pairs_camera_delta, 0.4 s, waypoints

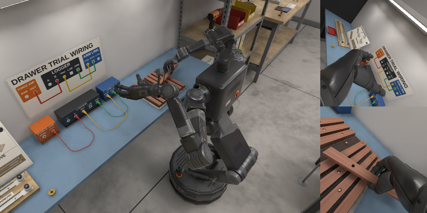R 65 -269 1822, -3 74 67, -89 -32 31, 22, tips 16 27 124, 21 64 126, 4 64 125, -12 63 122, -28 60 109. L -154 -119 1080, -57 -48 67, 81 -48 34, 96, tips 15 12 123, 21 -106 124, 4 -106 125, -13 -107 122, -28 -104 102. Base. Camera 1994, 0 -70 -71

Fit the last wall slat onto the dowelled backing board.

R: position x=-23 y=+23 z=-22 rotation rx=+0.1 ry=+18.2 rz=+18.8 grip=-15 thumb thumb_x=+0 thumb_y=+21 thumb_z=-6 index index_x=-1 index_y=-13 index_z=-4 middle middle_x=+0 middle_y=-5 middle_z=-2 ring ring_x=+0 ring_y=-4 ring_z=-1 little little_x=+0 little_y=+1 little_z=+0 | L: position x=+0 y=+0 z=+0
